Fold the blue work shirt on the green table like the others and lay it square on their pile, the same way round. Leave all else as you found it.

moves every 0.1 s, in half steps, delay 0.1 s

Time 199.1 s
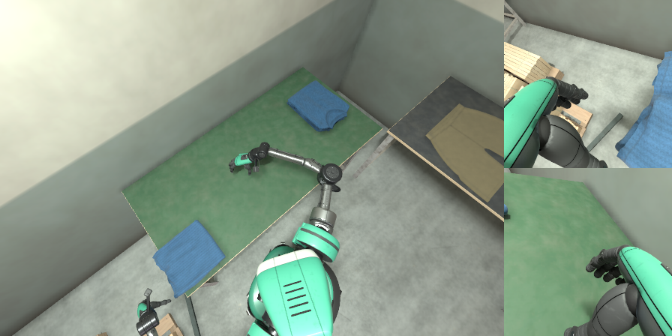C566 R471800381491598480402495519080t515499624i521594625m504594625r488595622l473592608e577761357 L375809225523594526597474506096t515512623i521396625m504394626r487393622l472396602e441763147

hold
hold
L500500502500500500500
hold
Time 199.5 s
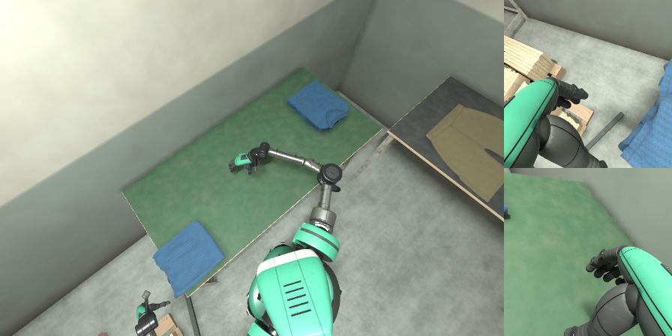C566 R471800381491598480402495519080t515499624i521594625m504594625r488595622l473592608e577761357 L375810225523594526596474507096t515512623i521396625m504394626r487393622l472396602e441763147

L502498502
L503498507 B501501502
L504498511500502500500 B501502504
L505500515 B502503505
L508502520500502500500 B503504507
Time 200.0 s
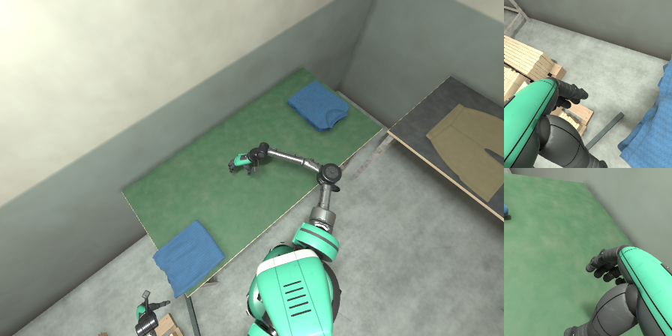C566 R469800380491598480402495518080t515499624i521594625m504594625r488595622l473592608e575761357 L375809225523594526596474507096t515512623i521396625m504394626r487393622l472396602e440763146

L510500524500504500500 B503505508
L509500528e492494511 B503506510
L514498533500504500500 B504506512
L515498538500506500500 B505507513
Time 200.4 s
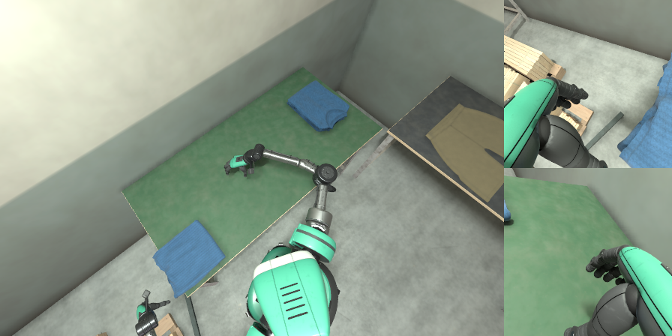C566 R463800377492598480401495516080t515499624i521594625m504594625r488595622l473592608e569761357 L375809225523594526596474508096t515512623i521396625m504394626r487393622l472396602e438763145

L516502542500506500500 B505508514
L516502546500506500500 B506509516
L517500546500508500500 B506509517
L521498551500508500500 B507510518
